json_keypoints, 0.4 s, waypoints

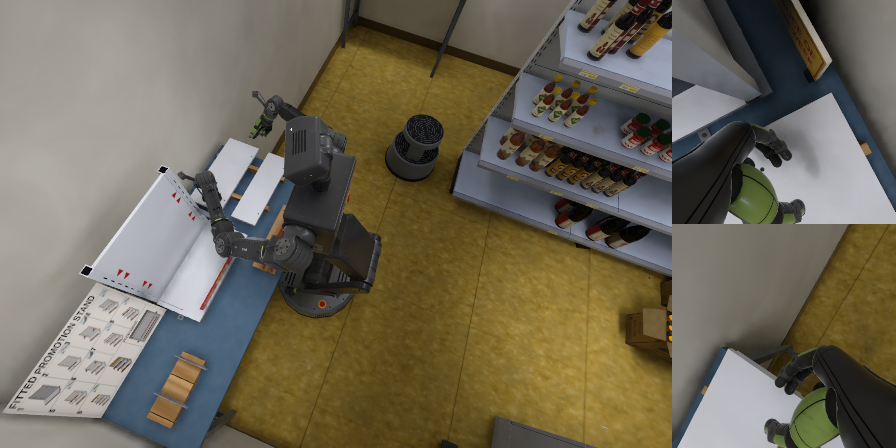R 494 -427 119, 43 75 -50, 15 -61 -78, 36, tips 15 21 124, 24 73 125, 7 72 125, -10 40 66, -22 39 59. L 550 -86 107, 17 -70 -70, -7 -71 70, 46, tips 15 -16 125, 24 -77 126, 6 -77 125, -10 -41 66, -22 -40 59. Base. Camera -95 483 1394, 4 -40 -91, -96 -26 8
{"right": {"points": [442.0, -517.7, 179.2, 489.2, -410.3, 141.3, 497.9, -444.6, 97.2], "thumb": [15.0, 20.9, 124.0], "index": [23.8, 72.5, 125.4], "middle": [6.5, 72.1, 125.4], "ring": [-9.8, 40.4, 65.9], "little": [-21.6, 39.5, 59.3]}, "left": {"points": [529.8, -2.2, 190.3, 547.7, -109.6, 129.9, 552.4, -62.5, 83.8], "thumb": [14.6, -16.3, 124.5], "index": [23.7, -77.3, 125.7], "middle": [6.1, -77.5, 125.0], "ring": [-10.0, -40.6, 66.3], "little": [-21.8, -39.6, 59.0]}, "base": [0.0, 0.0, 0.000]}

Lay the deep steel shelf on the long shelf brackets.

{"right": {"points": [476.1, -525.2, 119.8, 531.5, -421.1, 83.8, 527.7, -450.6, 36.3], "thumb": [14.7, 20.7, 124.4], "index": [23.8, 73.5, 125.4], "middle": [6.5, 72.3, 125.4], "ring": [-9.8, 40.4, 66.7], "little": [-21.4, 39.6, 59.3]}, "left": {"points": [540.9, -1.5, 179.3, 554.6, -108.0, 116.3, 559.6, -60.1, 71.0], "thumb": [14.7, -16.2, 124.6], "index": [23.7, -77.5, 125.6], "ring": [-10.0, -40.6, 65.8], "little": [-21.4, -39.7, 58.4]}}
